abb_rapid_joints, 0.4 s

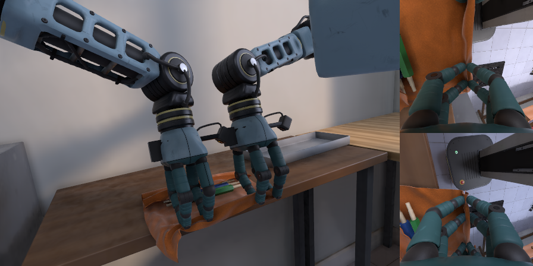R joints 81 8 -106 106 -86 72 105, 252 55 31, -29 4 -96, -94 15 29, 0, tips 19 -9 131, 19 7 132, -19 9 131, -19 -7 131. L joints 97 52 -124 129 -89 72 -116, 274 184 31, -29 4 -96, -94 15 29, 0, tips 19 7 132, 19 -8 131, -19 -4 131, -19 10 131. Torso joints 641. Base. Camera -17 326 216, 85 -49 -18, -51 -85 -11
T_ROB_R: MoveAbsJ [81.3,8.3,-105.6,106.2,-86.5,71.7,105.2], vmax, fine, tool0;
T_ROB_R: g_MoveTo 0.2;
T_ROB_R: Set_thumb [18.8,-9.4,130.6];
T_ROB_R: Set_index [18.6,7.0,132.0];
T_ROB_R: Set_middle [-18.6,9.4,131.3];
T_ROB_R: Set_ring [-18.6,-6.8,130.9];
T_ROB_L: MoveAbsJ [97.3,51.9,-124.4,129.3,-88.8,71.6,-115.7], vmax, fine, tool0;
T_ROB_L: g_MoveTo 0.0;
T_ROB_L: Set_thumb [18.6,7.1,131.8];
T_ROB_L: Set_index [18.6,-8.4,131.1];
T_ROB_L: Set_middle [-18.6,-4.4,131.2];
T_ROB_L: Set_ring [-18.6,10.3,130.8];
Set_torso [641.1];
Set_base [0.0,0.0,0.0];

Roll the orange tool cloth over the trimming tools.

T_ROB_R: MoveAbsJ [84.4,8.9,-104.0,108.2,-86.4,73.5,106.8], vmax, fine, tool0;
T_ROB_R: g_MoveTo 0.0;
T_ROB_R: Set_thumb [18.8,3.5,124.4];
T_ROB_R: Set_index [18.6,-14.9,119.5];
T_ROB_R: Set_middle [-18.6,-11.4,120.4];
T_ROB_R: Set_ring [-18.6,13.7,120.0];
T_ROB_L: MoveAbsJ [100.3,53.3,-122.8,131.2,-88.0,73.1,-115.1], vmax, fine, tool0;
T_ROB_L: Set_thumb [18.6,-8.1,124.5];
T_ROB_L: Set_index [18.6,11.9,121.1];
T_ROB_L: Set_middle [-18.6,14.6,120.2];
T_ROB_L: Set_ring [-18.6,-8.7,120.9];
Set_base [-0.1,-0.2,0.0];
